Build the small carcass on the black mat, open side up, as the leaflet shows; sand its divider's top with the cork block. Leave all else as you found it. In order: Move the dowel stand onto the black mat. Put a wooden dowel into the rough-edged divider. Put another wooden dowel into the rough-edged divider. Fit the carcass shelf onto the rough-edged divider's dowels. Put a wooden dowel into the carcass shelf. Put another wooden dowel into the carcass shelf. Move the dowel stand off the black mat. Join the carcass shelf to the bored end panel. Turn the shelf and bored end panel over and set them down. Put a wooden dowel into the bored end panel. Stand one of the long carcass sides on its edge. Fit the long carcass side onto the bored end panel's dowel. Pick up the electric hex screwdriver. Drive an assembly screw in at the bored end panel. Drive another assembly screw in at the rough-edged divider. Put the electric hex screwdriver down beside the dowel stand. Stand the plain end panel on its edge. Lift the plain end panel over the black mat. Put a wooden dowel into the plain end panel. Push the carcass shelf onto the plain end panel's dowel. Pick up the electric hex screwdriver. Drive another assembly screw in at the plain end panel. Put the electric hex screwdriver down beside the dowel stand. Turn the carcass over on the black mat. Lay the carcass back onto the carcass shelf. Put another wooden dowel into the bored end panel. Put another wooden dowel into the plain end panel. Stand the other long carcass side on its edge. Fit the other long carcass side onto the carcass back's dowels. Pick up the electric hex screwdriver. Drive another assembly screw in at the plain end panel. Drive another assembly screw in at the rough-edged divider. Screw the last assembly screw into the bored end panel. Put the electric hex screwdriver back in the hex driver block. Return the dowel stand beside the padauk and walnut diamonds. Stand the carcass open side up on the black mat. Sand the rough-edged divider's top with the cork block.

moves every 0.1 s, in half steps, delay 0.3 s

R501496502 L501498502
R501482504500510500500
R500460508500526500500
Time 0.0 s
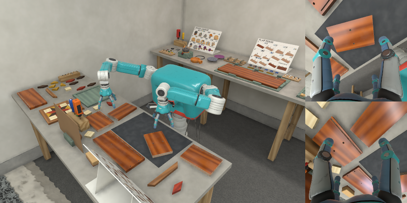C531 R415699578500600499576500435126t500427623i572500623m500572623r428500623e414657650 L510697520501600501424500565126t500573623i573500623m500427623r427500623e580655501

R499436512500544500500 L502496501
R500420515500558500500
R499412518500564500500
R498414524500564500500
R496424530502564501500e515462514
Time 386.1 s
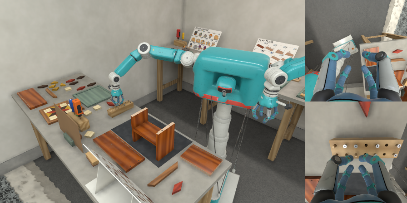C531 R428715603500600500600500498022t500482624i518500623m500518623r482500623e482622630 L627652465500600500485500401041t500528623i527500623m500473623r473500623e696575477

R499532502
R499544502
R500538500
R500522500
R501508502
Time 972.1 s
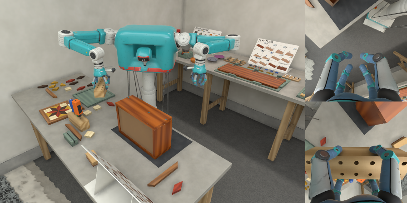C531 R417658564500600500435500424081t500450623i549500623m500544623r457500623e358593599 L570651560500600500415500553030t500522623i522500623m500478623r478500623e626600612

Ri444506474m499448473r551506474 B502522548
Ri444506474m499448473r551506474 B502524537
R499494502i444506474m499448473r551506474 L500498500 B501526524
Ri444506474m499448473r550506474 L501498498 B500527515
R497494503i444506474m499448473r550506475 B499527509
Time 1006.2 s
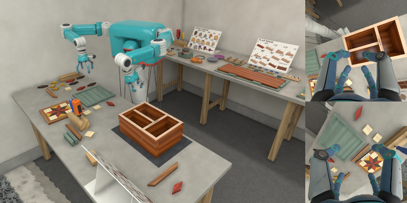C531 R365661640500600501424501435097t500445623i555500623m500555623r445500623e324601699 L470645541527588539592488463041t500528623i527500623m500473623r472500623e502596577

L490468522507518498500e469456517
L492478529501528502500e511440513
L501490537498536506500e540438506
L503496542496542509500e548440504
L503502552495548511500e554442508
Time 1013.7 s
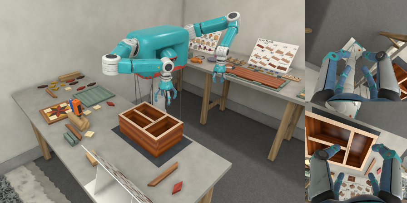C531 R515662524499600501526501403097t500445623i555500623m500555623r445500623e444602512 L613671595500600500554500416042t500528623i527500623m500473623r472500623e643579650

B514530460
hold
hold
R495496503
L501498502
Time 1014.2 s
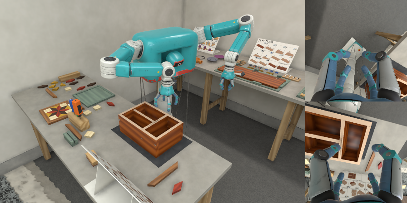C531 R512661514499600501516501401097t500445623i555500623m500555623r445500623e439602510 L616671575500600500545500411042t500528623i527500623m500473623r472500623e652579626

hold
R502498501
L497496503
hold
hold
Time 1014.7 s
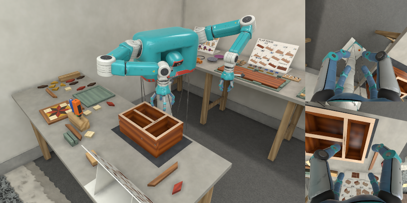C531 R510661515500600501514501401097t500445623i555500623m500555623r445500623e438602511 L616671574500600500544500410042t500528623i527500623m500473623r472500623e652579625

hold
R471512492500502500500t500495500i505500500m500504500r495500500 B500500500
R440528484500504500500
R415542476500506500500m500504500
R401548474500506500500 L497496505
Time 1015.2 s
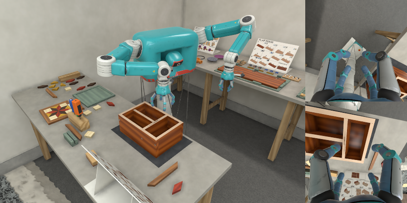C531 R508662514500600501513501401098t500444623i555500623m500556623r445500623e436602511 L616671573500600500544500410042t500528623i527500623m500473623r472500623e652579624

R393550476498508499500
R392552472498508499500
R395554466500508500500
R395554466500508500500
R392552472500508500500 L500498500
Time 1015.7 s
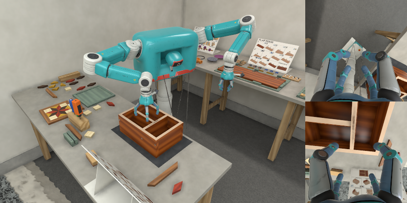C531 R481676506500600500507500400106t500440623i559500623m500559623r441500623e414602523 L615671574500600499544500410042t500528623i527500623m500473623r472500623e652579625

R391550474500508500500
R394552470500508500500
R395554468498508499500
R395554468498508499500e488500513
R394552470500508500500
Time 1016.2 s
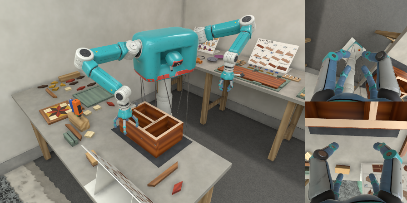C531 R452692497500600501500501400106t500440623i559500623m500559623r441500623e403600533 L615671574500600500544500410042t500528623i527500623m500473623r472500623e652579625

R395550468499506502500
R396552471499506502500
R394554470498508499500
R398552471498508499500
R411542475500506500500
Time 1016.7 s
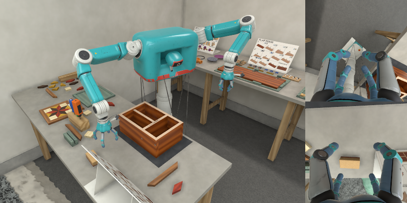C531 R423707488500600501493501400106t500440623i559500623m500559623r441500623e400604535 L615671574500600500544500410042t500528623i527500623m500473623r472500623e652579625

R433532480500504500500
R463516490
R488502497
hold
hold
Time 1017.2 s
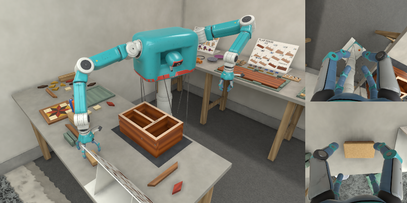C531 R402718482500600501488501401106t500440623i559500623m500559623r441500623e401615535 L615671574500600500544500410042t500528623i527500623m500473623r472500623e652579625

hold
hold
hold
hold
R499498502
hold
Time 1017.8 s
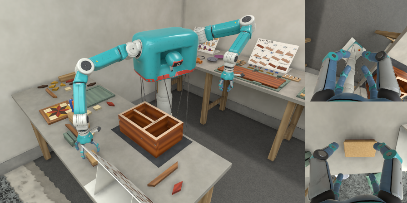C531 R402718482500600500488500401106t500440623i559500623m500559623r441500623e401615534 L615671574500600500544500410042t500528623i527500623m500473623r472500623e652579625

hold
R510500501t500501500i499500500m500499500r501500500
R520506501
R520526501498498499500
R516544500
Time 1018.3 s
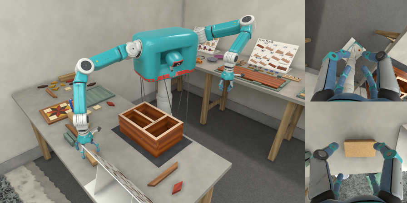C531 R403718482500600500488500401105t500440623i559500623m500559623r441500623e402615534 L615671574500600500544500410042t500528623i527500623m500473623r472500623e652579625

R508554500
R502554501
R500540500
R499524502
R498508501499500502500
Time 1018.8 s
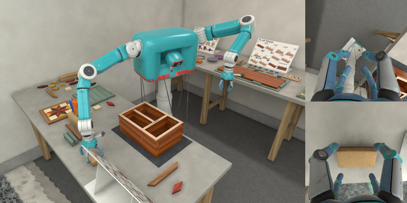C531 R407730482500600500489500401104t500441623i559500623m500559623r441500623e405624533 L615671574500600500544500410042t500528623i527500623m500473623r472500623e652579625

hold
hold
Rt500504500i495500500m500496500r504500500
Rt500512500i487500500m500488500r512500500
Ri487500500m500488500r512500500
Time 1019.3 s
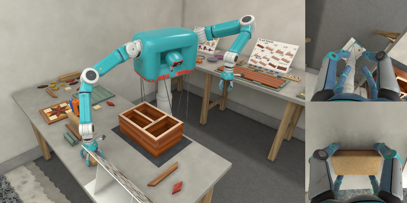C531 R407734482500600500489500401104t500441623i559500623m500559623r441500623e407628532 L615671574500600500544500410042t500528623i527500623m500473623r472500623e652579625

Rt500508500i487500500m500488500r512500500
Rt500505500i488500500m500488500r512500500
Rt500504500i490500500m500489500r511500500
Rt500505500i501500500m500501500r500500499
Rt500509499i478500495m500479495r520500495
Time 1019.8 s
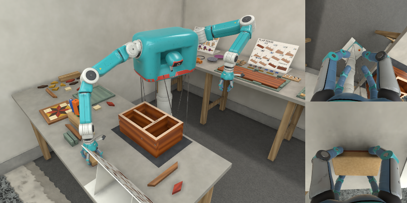C531 R407733482500600500489500401078t500453623i544500623m500545623r456500623e407628532 L615671574500600500544500410042t500528623i527500623m500473623r472500623e652579625

Rt500525494i458500483m500458484r540500484
Rt500537487i446500469m500446469r552500470
Rm500448470r550500471
Rm500449471
Ri448500470r549500472
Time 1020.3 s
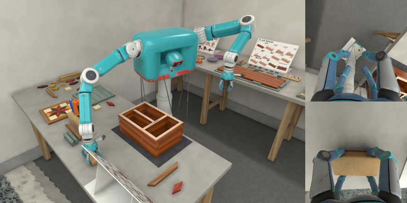C531 R407733482500600500489500401071t500456623i541500623m500541623r461500622e407628532 L615671574500600500544500410042t500528623i527500623m500473623r472500623e652579625

hold
hold
hold
R503466503
R513432507500494500500e479434501
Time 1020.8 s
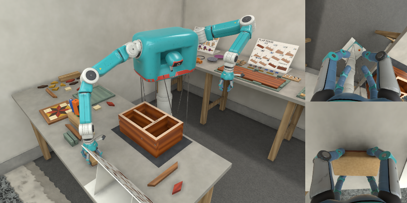C531 R407733482500600500489500401071t500457623i541500623m500541623r461500622e407628532 L615671574500600500544500410042t500528623i527500623m500473623r472500623e652579625

R540420521498468501500
R573422538495442503500
R589422548495430505500 L499498502
R593424549495428505500
R595426549497428503500m501449470
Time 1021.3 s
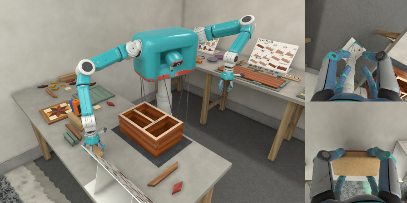C531 R415718486498600497512497401071t500457623i541500623m500541623r461500622e402611534 L615671574500600500544500410042t500528623i527500623m500473623r472500623e652579625

R595428549497430503500m501449470
R599434548497430503500m501449470
R601442547499434502500m501449470
R608452547502442501500m501449470
R615460544506450502500m502449470
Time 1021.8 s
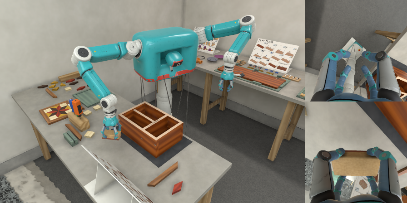C531 R442699499498600491572495431071t500457623i541500623m500541623r461500622e399598537 L615671574500600500544500410042t500528623i527500623m500473623r472500623e652579625

R617466543508454500500m502449470e549528449
R619470541508454500500m502449470e556530442
R619470543508454500500m502449470e567534441
R611476541508458500500m502449470e579536442
R581502529506470500500m502449470e569534456
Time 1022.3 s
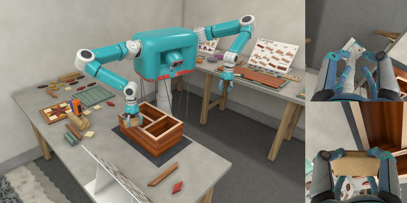C531 R473688511500600495596498474071t500457623i541500623m500541623r461500622e409603527 L615671574500600500544500410042t500528623i527500623m500473623r472500623e652579625

R545530518504482499500m502449470e543536476
R516524508m502449470
R503508505m502449470
Rm502449470
Rm502449470
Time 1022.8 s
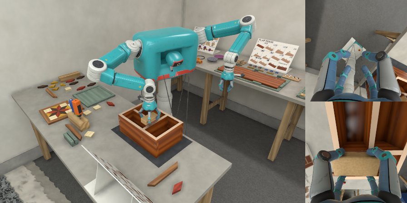C531 R492690518501600500600499498071t500457623i541500623m500541623r461500622e423612517 L615671574500600500544500410042t500528623i527500623m500473623r472500623e652579625

R497498497m502449470
R490508491m503449470
R487520488499500502500m503449470
R488528491m503449470
R491528494m503449470
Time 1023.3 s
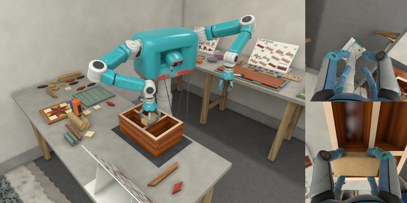C531 R491691517501600500600499498071t500457623i541500623m500541623r461500622e423612517 L615671574500600500544500410042t500528623i527500623m500473623r472500623e652579625

R495520497m503449470
R498514499m503449470
Rm503449470
Rm503449470
Rm503449471
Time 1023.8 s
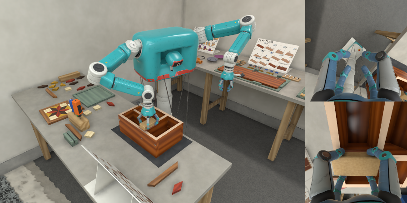C531 R489698515500600499600500498071t500457623i541500622m500541623r461500622e423615518 L615671574500600500544500410042t500528623i527500623m500473623r472500623e652579625

Rm503449471
R499502504m503449471r549500473
R507502512m503449470
R519504523m503449470
R537504541m503449470
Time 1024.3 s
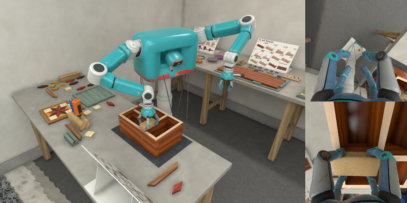C531 R489698515500600499600500498071t500457623i541500622m500541623r461500622e423615518 L615671574500600500544500410042t500528623i527500623m500473623r472500623e652579625

R550504554m503449470
R560504563m503449470
R565504567m503449470
R563504566m503449470
R555504560m503449470
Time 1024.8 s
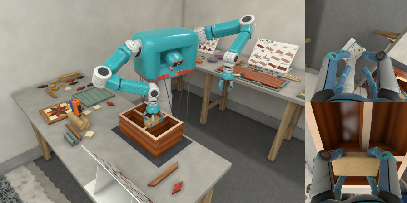C531 R500698526500600499600500498071t500457623i541500622m500541623r461500622e432621514 L615671574500600500544500410042t500528623i527500623m500473623r472500623e652579625

R540504545m503449470
R525504529m504449470
R504504507m504449471
R485506488m504449471r548500474
R462506465m504449470
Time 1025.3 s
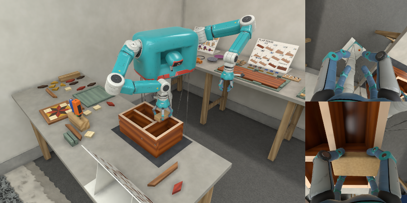C531 R512698538500600499600500498071t500457623i541500622m500541623r461500622e447629512 L615671574500600500544500410042t500528623i527500623m500473623r472500623e652579625

R441506448m504449470
R428506436m504449470
R423506430m504449470
R426506433m504449470
R435506440m504449470
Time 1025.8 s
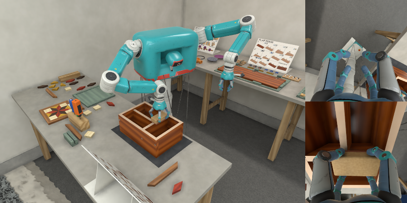C531 R502698528500600499600500498071t500457623i541500622m500541623r461500622e434623514 L615671574500600500544500410042t500528623i527500623m500473623r472500623e652579625

R450506454m504449470
R468506473m504449470
R489506495m504449470
R511506515m504449470
R534506538m504449470
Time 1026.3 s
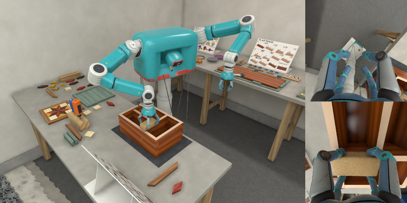C531 R489698515500600499600500498071t500457623i541500622m500541623r461500622e422616518 L615671574500600500544500410042t500528623i527500623m500473623r472500623e652579625

R554506555m504449470
R565506569m504449471r548500475
R572506574m504449471
R566504571m504449471
R560504565m504449471
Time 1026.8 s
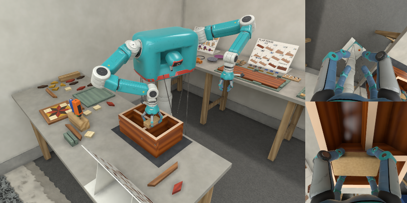C531 R499698525500600499600500498071t500457623i541500622m500541623r461500622e431622515 L615671574500600500544500410042t500528623i527500623m500473623r472500623e652579625

R545506549m504449470
R527504532m504449470
R504506509m504449470
R484506490m504449470
R462506465m504449470r547500475
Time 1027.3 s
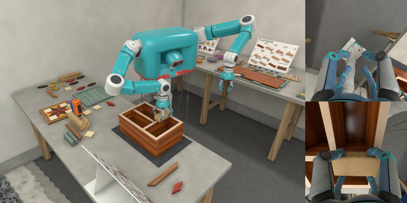C531 R512698538500600499600500498071t500457623i541500622m500541623r461500622e446630513 L615671574500600500544500410042t500528623i527500623m500473623r472500623e652579625

R441506448m504449470
R428506436m505449470
R423506430m505449470
R427506431m505449470
R435506440m505449470
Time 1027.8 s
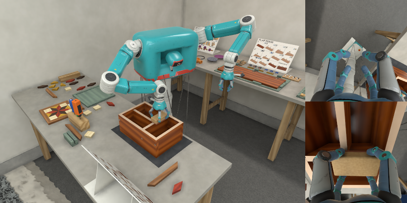C531 R502698528500600499600500498071t500457623i541500622m500541623r461500622e434624515 L615671574500600500544500410042t500528623i527500623m500473623r472500623e652579625

R449506456m505449470r547500476
R466506471m505449470
R481506485m505449470
R489506495m505449470
Rm505449470
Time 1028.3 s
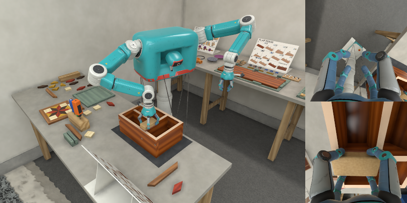C531 R489698515500600499600500498071t500457623i541500622m500541623r461500622e422617519 L615671574500600500544500410042t500528623i527500623m500473623r472500623e652579625

Rm505449470
R494502498m505449470
R494478498m505449470
R494450498i448500469m505449470
R484428490m505449470
